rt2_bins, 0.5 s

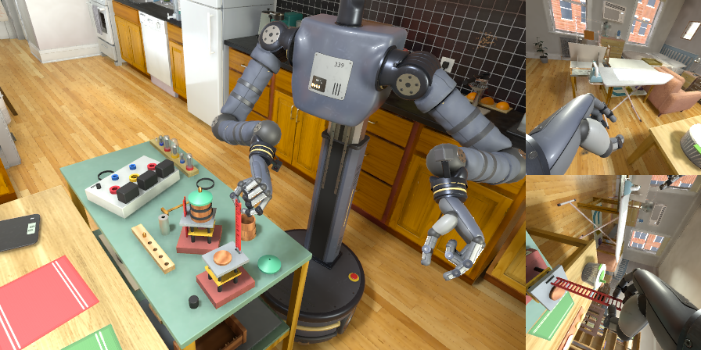R 570 31 998, 82 -25 -51, 28 96 -1, 7, tips 18 31 106, 18 62 108, 6 45 62, -10 42 56, -22 42 51. L 499 461 1056, 72 -15 -68, -21 -98 0, 15, tips 15 -26 124, 15 -68 125, 6 -44 74, -10 -40 66, -22 -40 60. Base. Camera 1061 444 1547, -67 -47 -57, -60 80 6

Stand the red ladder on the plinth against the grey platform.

0 127 128 122 127 125 128 255 128 128 128 128 128 128 128 128 128 128 128 128 128 128 128 128 128 128 128 128 128 216 128 128 128 128 128 128 128 128 128 128 128 128 128 128 128 128 128 128
